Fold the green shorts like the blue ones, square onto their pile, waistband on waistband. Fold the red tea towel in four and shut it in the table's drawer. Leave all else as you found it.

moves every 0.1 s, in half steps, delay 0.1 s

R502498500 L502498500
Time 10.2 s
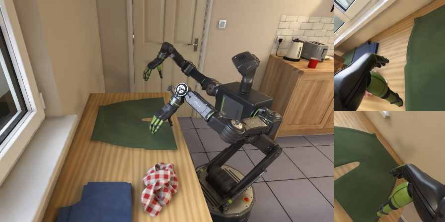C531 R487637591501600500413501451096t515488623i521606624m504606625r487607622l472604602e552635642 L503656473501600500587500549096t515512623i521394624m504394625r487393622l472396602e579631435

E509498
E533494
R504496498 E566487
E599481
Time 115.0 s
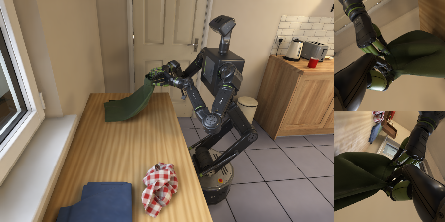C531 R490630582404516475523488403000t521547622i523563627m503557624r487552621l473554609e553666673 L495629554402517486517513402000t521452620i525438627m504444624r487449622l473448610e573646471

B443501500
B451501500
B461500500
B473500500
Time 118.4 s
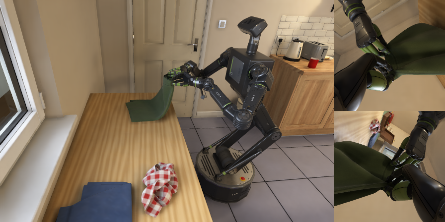C531 R514630586404516476523488403000t521547622i523563627m503557625r487552621l473554609e586660677 L519630557403517486517514402000t521452620i525438627m504444624r487449622l473448610e609642480

R470498495 L470498495 B483500500
R472496496 L472496496 B483500500
R470496495e483492489 L472496498 B484500500
R470498495e486492488 L472498496 B484500500
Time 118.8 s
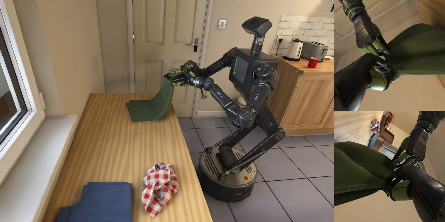C531 R514630585404516476523488403000t521547622i523563627m503557625r487552621l473554609e590658676 L519630557403517486517514402000t521452620i525438627m504444624r487449622l473448610e613641483

R470498495 L470500495 B484500499
R474496496 L472498496 B485500499
R476496498 L474496498 B486500500
R476498496 L476498496 B486500500
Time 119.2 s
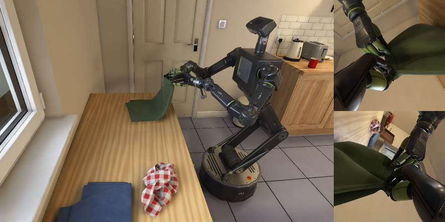C531 R514630586404516476523488403000t521547622i523563627m503557625r487552621l473554609e593655676 L519630558403517486517513402000t521452620i525438627m504444624r487449622l473448610e617639485

R478498497 L478498497 B487500500
R480496497 L480496497 B488500500
R480496497 L482496497 B489500500
R484498498 L482498497 B490500500
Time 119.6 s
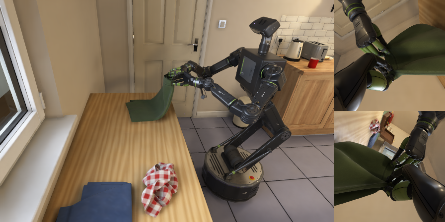C531 R514630586404516476523488403000t521547622i523563627m503557625r487552621l473554609e596652675 L519630558403517486517514402000t521452620i525438627m504444624r487449622l473448610e620637487

R486498498 L484498498 B491500500
R488496498 L488498498 B493500500
R490496499 L492498499 B494500500
R492498499 L492498499 B495500500
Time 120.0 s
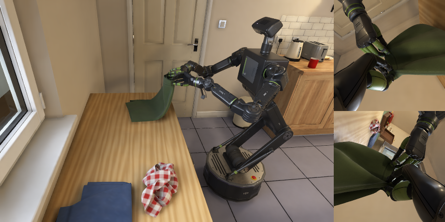C531 R515630586404516476523488403000t521546622i523563627m503557625r487552621l473554609e597651675 L519630558403517486517514402000t521452620i525438627m504444624r487449622l473448610e622636488

R496498499 L496496499 B496500500
L500496500
hold
hold
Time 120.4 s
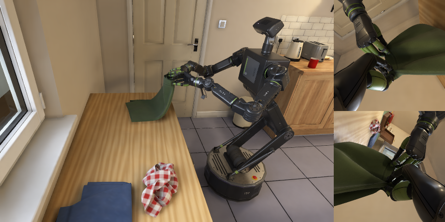C531 R515630586404516476523488403000t521546622i523563627m503557625r487552621l473554609e598650675 L519630558403517486517514402000t521452620i525438627m504444624r487449622l473448610e622636489

hold
hold
hold
R512504502500500502500 L510504501500500502500
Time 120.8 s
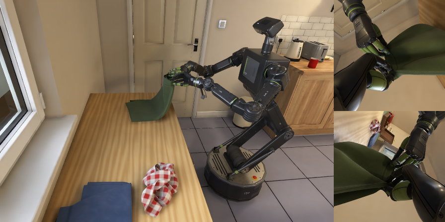C531 R515630586404516476523488403000t521546622i523563627m503557625r487552621l473554609e598650675 L519630558403517486517514402000t521452620i525438627m504444624r487449622l473448610e622636489

R520512503499500504500 L518512503499500504500
R530520504499500504500 L528518502499500506500
R536524505499500506500 L536524503499498506500
R538526504499500508500 L538528504499498506500
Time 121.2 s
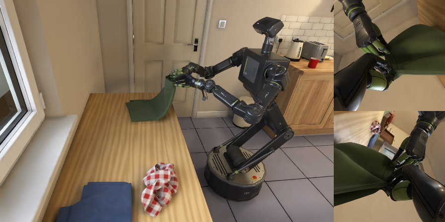C531 R519634586404514476523488403000t521547622i523563627m503557625r487552621l473554609e603655677 L523634558402514486516513402000t521452620i525438627m504444624r487449622l473448610e627642489

R538526504499500506500 L536528505499500506500
R536526505499500506500 L534526505499500506500
R536528505499500506500 L534526505499498508500
R538530506499498506500 L536528505499498508500
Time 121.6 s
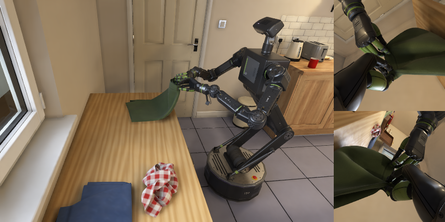C531 R527640587403509475524489403000t521547622i523563627m503557625r487552621l473554609e611661679 L531640559402510485516514402000t521452620i525438627m504444624r487449622l473448610e635652490

R540528504499498508500 L536528503499500506500
R538528504499500506500 L536528505499500506500
R536526503499500506500 L536528505499498506500
R536528505499500506500 L536528505499498506500
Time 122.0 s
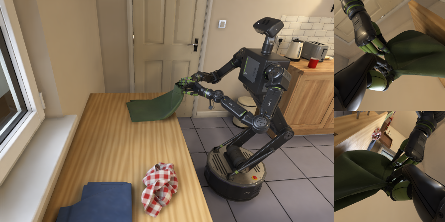C531 R535647588403504475525489404000t521547622i523563627m503557625r487552621l473554609e620666682 L538647560401505485516514402000t521452620i525438627m504444624r487449622l473448610e644660493

R538528506499500506500 L534528505499500508500
R538528506499500506500 L534530505499500508500
R536528503499500506500 L534528505499500506500
R536530503499500506500 L534528505499500506500
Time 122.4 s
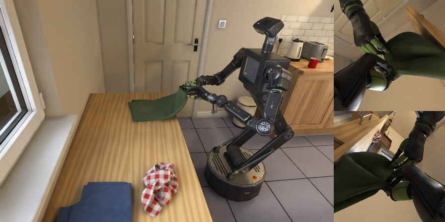C531 R543653589403499475525489404000t521547622i523563627m503557625r487552621l473554609e629670683 L546653561401500485515514402000t521452620i525438627m504444624r487449622l473448610e654668497

R536528503499500506500 L532528503499498506500
R538530506499500506500 L532530503499498506500
R538528506499500508500 L532530505499500506500
R536528505499500508500 L534530505499500506500
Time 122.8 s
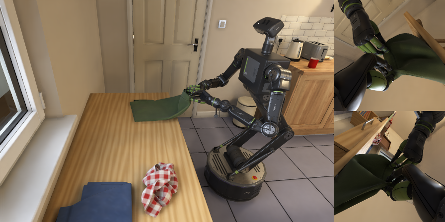C531 R550660590403495475525490404000t521547622i523563627m503557625r487552621l473554609e638673685 L553660562401496485515514402000t521452620i525438627m504444624r487449622l473448610e666674503

R534528503499500506500 L532528505499500506500
R528522502 L526522504499500506500
R520514503500500502500 L518514503
R512506502 L510508501
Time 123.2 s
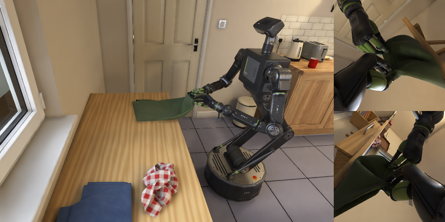C531 R557665591404491475526490404000t521547622i523563627m503557625r487552621l473554609e645674685 L559666563401492485514513402000t521452620i525438627m504444624r487449622l473448610e675677510

R504502501
hold
hold
hold
hold
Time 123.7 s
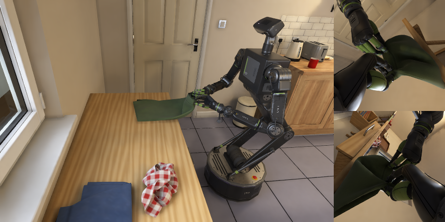C531 R557666591404491475526490404000t521547622i523563627m503557625r487552621l473554609e645674685 L560666563401492485514514402000t521452620i525438627m504444624r487449622l473448610e676677510

L500496500
L498496500
hold
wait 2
R494486497500498498500 L494488497500500498500
